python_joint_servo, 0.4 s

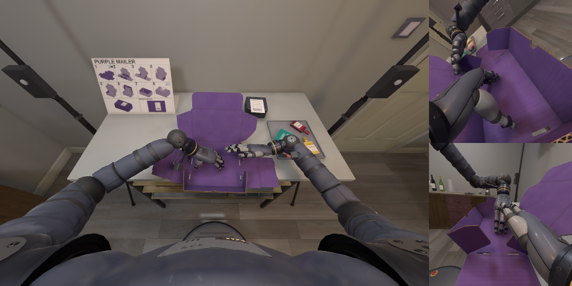R joints 19 35 -29 83 114 -80 -55, 406 -125 349, -45 56 -69, 34 83 45, 30, tips 55 104 74, 27 143 97, 5 153 102, -18 145 97, -40 124 84. L joints 36 31 -59 101 -107 65 138, 413 27 310, -3 -4 -100, 4 100 -4, 96, tips 15 12 123, 21 -106 124, 4 -107 125, -12 -107 122, -28 -104 102. Torso joints 744. Base. Head 0 54. Camera 120 0 920, 58 0 -81, 0 -100 0
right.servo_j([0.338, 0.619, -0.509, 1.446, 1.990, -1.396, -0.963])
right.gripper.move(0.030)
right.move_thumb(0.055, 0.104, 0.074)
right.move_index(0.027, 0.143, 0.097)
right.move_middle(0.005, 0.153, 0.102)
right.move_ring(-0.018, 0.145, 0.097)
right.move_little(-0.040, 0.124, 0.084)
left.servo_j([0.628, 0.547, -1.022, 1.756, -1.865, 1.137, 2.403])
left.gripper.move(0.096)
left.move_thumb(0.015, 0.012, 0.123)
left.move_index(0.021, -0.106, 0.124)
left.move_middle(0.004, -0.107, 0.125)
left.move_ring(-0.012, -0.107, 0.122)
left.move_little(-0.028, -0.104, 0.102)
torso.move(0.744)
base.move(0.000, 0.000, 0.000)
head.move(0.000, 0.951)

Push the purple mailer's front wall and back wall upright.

right.servo_j([0.213, 0.648, -0.485, 1.552, 1.965, -1.330, -1.038])
right.move_thumb(0.056, 0.104, 0.074)
right.move_middle(0.004, 0.153, 0.102)
left.servo_j([0.659, 0.557, -1.013, 1.800, -1.854, 1.190, 2.459])
left.gripper.move(0.094)
left.move_thumb(0.015, 0.008, 0.124)
left.move_index(0.021, -0.105, 0.124)
left.move_middle(0.003, -0.097, 0.128)
left.move_ring(-0.012, -0.106, 0.122)
torso.move(0.743)
head.move(-0.002, 0.950)
